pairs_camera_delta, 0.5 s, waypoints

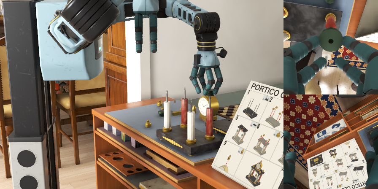R 12 -132 1237, 2 97 25, 1 -25 97, 112, tips 19 -66 131, 19 66 131, -19 66 131, -19 -66 131. L 213 -16 1566, 2 97 24, 60 18 -78, 28, tips 19 23 131, 19 -22 131, -19 -14 130, -19 15 130. Base. Camera 603, -2 -97 -25

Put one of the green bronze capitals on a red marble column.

R: position x=+0 y=+0 z=+0 rotation rx=+0.0 ry=+0.1 rz=-0.1 index index_x=+0 index_y=+0 index_z=+0 middle middle_x=+0 middle_y=+0 middle_z=+0 | L: position x=+1 y=+9 z=+2 rotation rx=+0.4 ry=+0.0 rz=-0.1 grip=-15 thumb thumb_x=+0 thumb_y=-4 thumb_z=-1 index index_x=+1 index_y=+6 index_z=-2 middle middle_x=+0 middle_y=+0 middle_z=+0 ring ring_x=+0 ring_y=+0 ring_z=+0 | base forward=+0 left=+0 turn_left=+0.0
